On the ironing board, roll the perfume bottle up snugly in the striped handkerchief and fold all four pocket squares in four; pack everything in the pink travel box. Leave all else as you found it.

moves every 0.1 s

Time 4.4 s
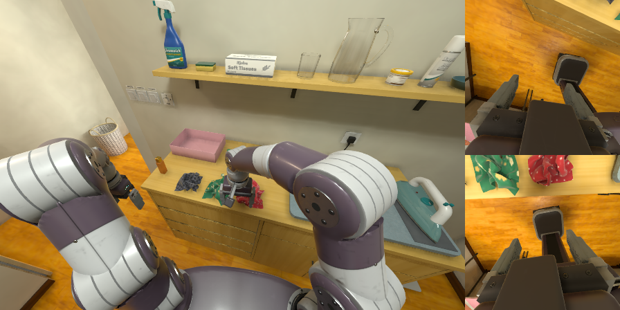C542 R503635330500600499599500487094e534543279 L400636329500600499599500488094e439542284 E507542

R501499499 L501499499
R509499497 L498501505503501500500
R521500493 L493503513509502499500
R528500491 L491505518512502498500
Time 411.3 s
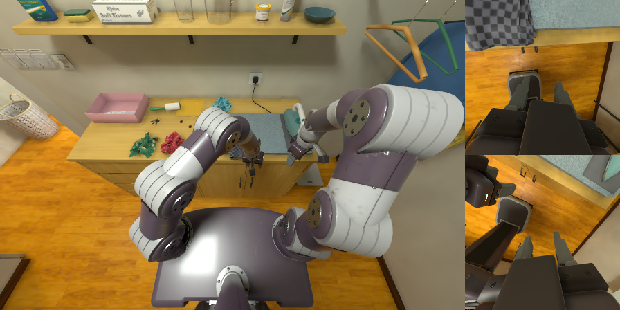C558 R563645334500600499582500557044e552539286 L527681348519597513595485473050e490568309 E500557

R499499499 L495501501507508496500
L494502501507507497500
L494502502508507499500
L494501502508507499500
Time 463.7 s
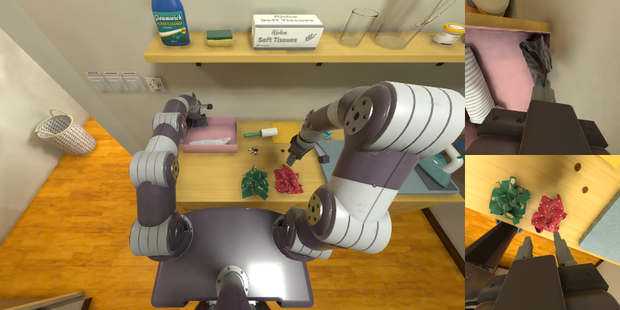C558 R563644334500600500582500557044e552538286 L448668427500589546516454588004e449593335 E500557

L500503499
L501507497
L501509497500500500500
L501506497
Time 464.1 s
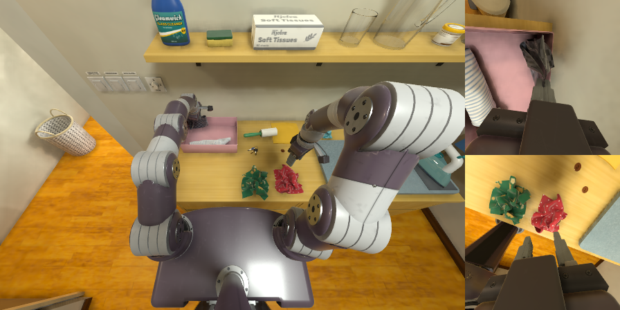C558 R563644334500600499582500557044e552538286 L448671426499589546517455588004e450594335 E500557

hold
hold
hold
hold
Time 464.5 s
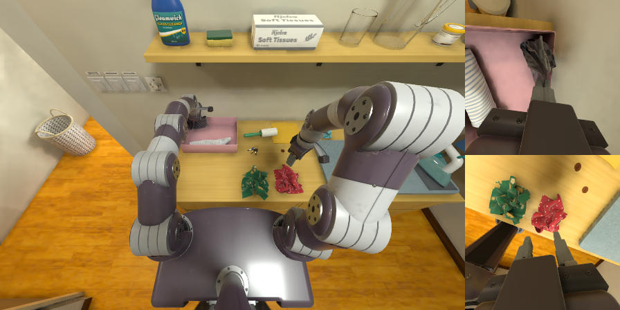C558 R563644334500600499582500557044e552538286 L449672426499589546517455588004e450595335 E500557

L499499499
hold
L499499499
hold
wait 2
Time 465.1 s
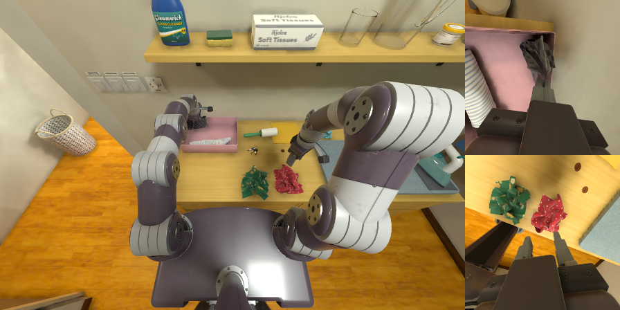C558 R563644334500600499582500557044e552538286 L448672426499589546517455588004e450595335 E500557

L500502494
L500506489500499499500
L500509487500498498500
L500511485499498498500
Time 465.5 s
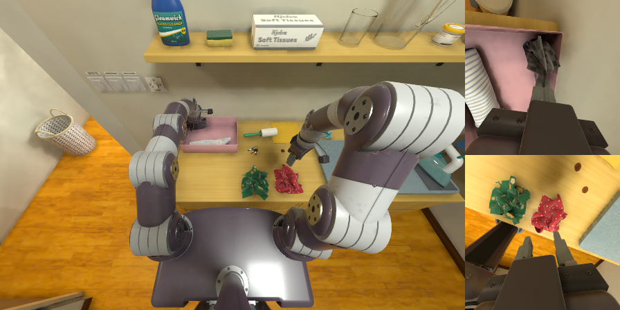C558 R563644334500600499582500557044e552538286 L448675423500589546515455588004e449593334 E500557

L500512485498497499500
L500513484497496498500
L500515484496496498500
L499515485496496498500
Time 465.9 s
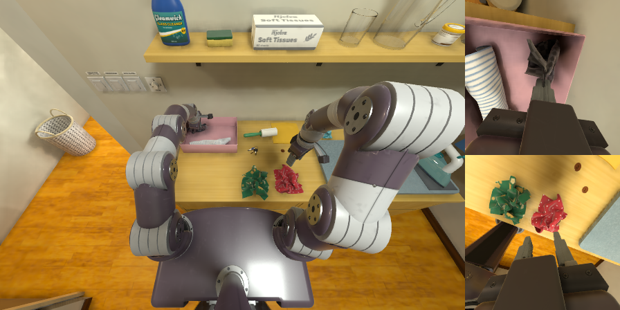C558 R563644334500600499582500557044e552538286 L448681417500591542509458590004e449593332 E500557

L499515485496496498500
L499514486496496498500
L500513488495496498500
L500513490495496498500
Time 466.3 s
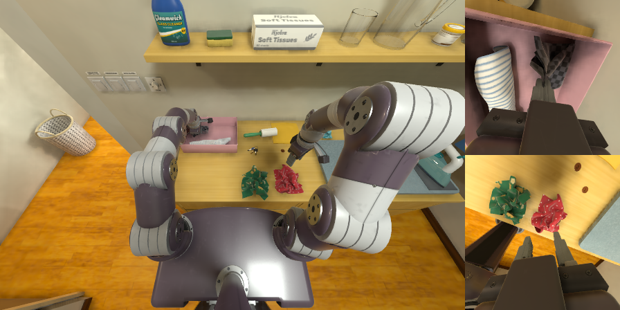C558 R563644334500600499582500557044e552538286 L448687411500593536502464593004e449595333 E500557

L500512491496497499500
L500510492496499500500
L500509494496500500500
L500507495497500500500
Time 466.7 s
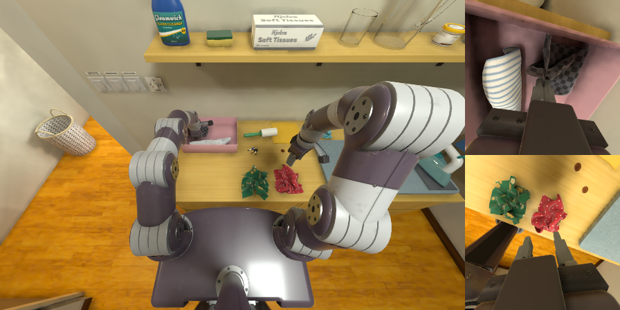C558 R563644334500600499582500557044e552538286 L448692408500595530500470595004e449598334 E500557

L500504497
hold
hold
hold
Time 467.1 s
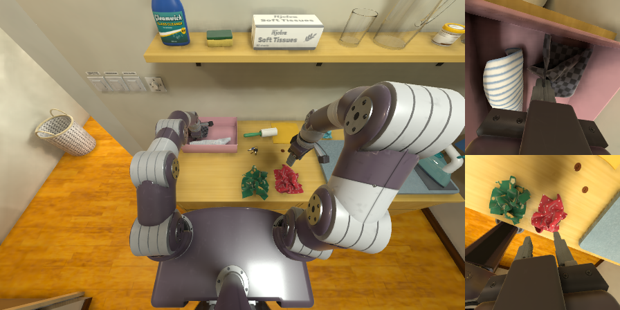C558 R563644334500600499582500557044e552538286 L448693408500596529500471596004e449599334 E500557

L499499499500500500518
hold
L500499500
L500498501
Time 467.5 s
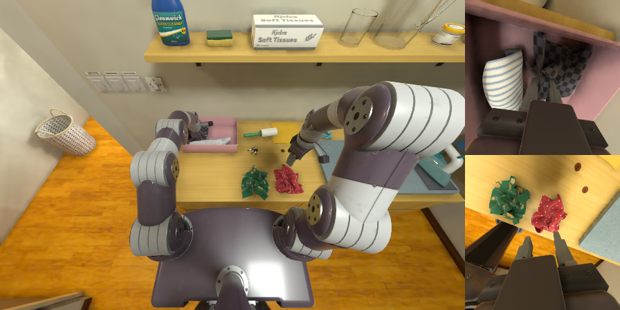C558 R563644334500600499582500557044e552538286 L448693408500596529500471596022e449599334 E500557

hold
L500499500
L500498500
L500493498
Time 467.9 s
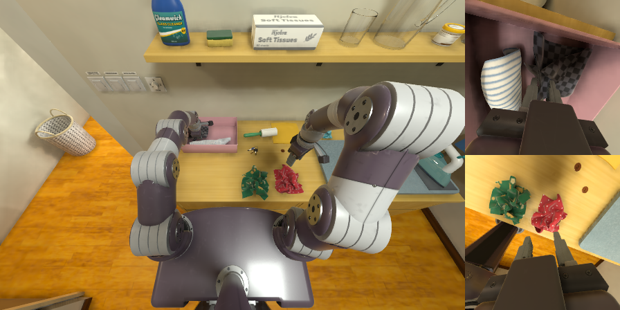C558 R563644334500600499582500557044e552538286 L448693408500596529500471596022e449599334 E500557

L500487496
L500485495
L500485494
L500485494
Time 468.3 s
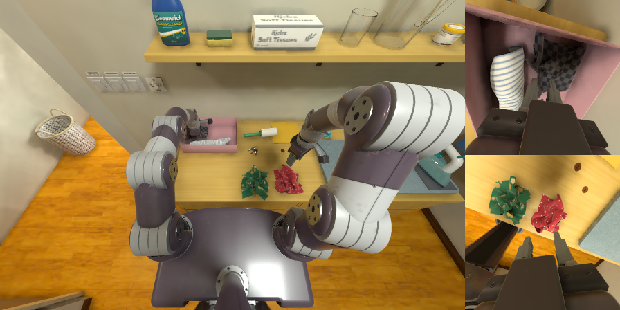C558 R563644334500600499582500557044e552538286 L448687407500596529500471596022e449594333 E500557

L500484495
L500482497
L500480499
L500479499
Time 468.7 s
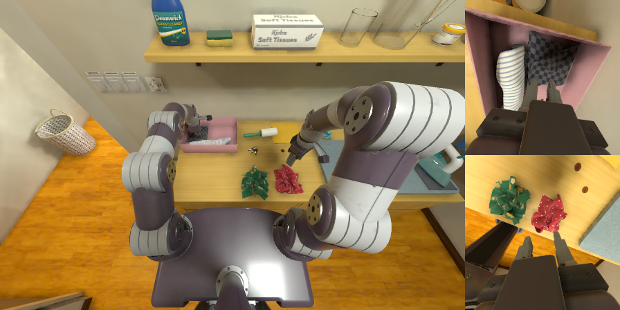C558 R563644334500600499582500557044e552538286 L448680406500596529500471596022e449588331 E500557

Re501500501 L500480499e500492495
L500487499
hold
hold
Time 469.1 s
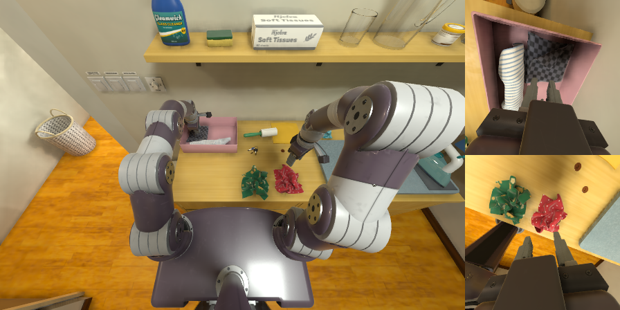C558 R563644334500600499582500557044e552538286 L448675406500596529500471596022e449585329 E500557

hold
hold
L493505511499500501478
L487512522497500501500
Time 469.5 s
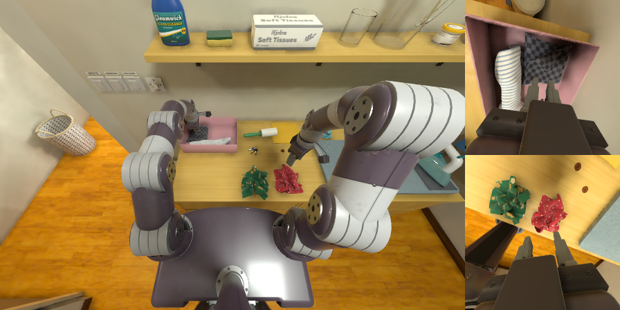C558 R563644334500600500582500557044e552538287 L446677410499596528500472596002e449588331 E500557

L486517525496500501500
L487517522497500502500
L490516515498500502500e497535515
L494516508498500502500e498527512
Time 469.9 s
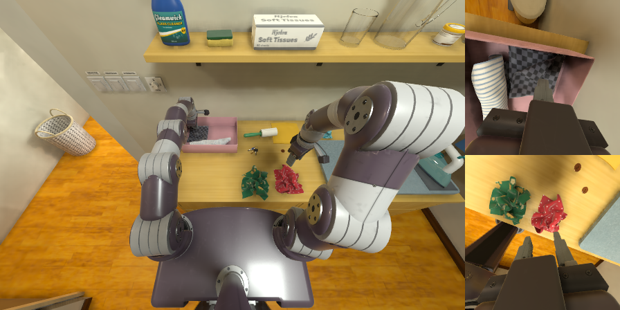C558 R563644333500600499582500557044e552538286 L442684417497597522500478598000e447604338 E500557

L497516503e499520509
L500517500e500515505
Re500500501 L500518499e500514502
Re500499502 L500516499e500515501
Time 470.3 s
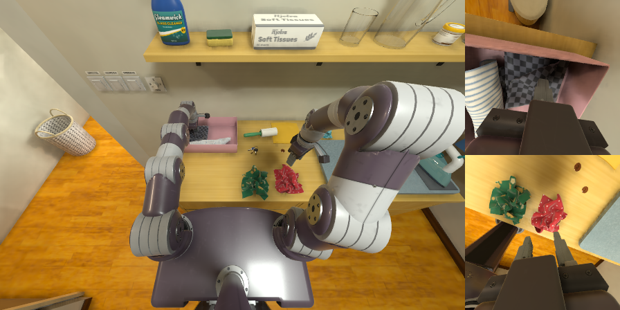C558 R563644334500600500582500557044e552538286 L441692418496598521501479598000e447611341 E500557

L500510499e500511500
Le500505500
hold
hold
